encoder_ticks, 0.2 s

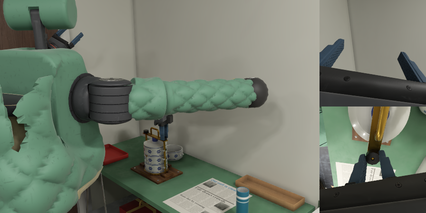R joints 85 40 -99 113 -99 80 -16, 692 -103 216, 0 0 -100, 100 -1 0, 26. L joints 25 29 16 134 57 -31 156, 655 376 732, 71 -36 60, -20 -93 -32, 110. Torso joints 833. Camera -752 -838 819, 85 45 -27, 45 -89 -3
3014,2506,925,3328,925,2962,1867,26,2334,2383,2227,3574,2695,1697,3827,110,833

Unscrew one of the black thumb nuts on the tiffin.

3018,2504,912,3326,924,2951,1570,0,2323,2384,2228,3575,2700,1706,3820,110,840
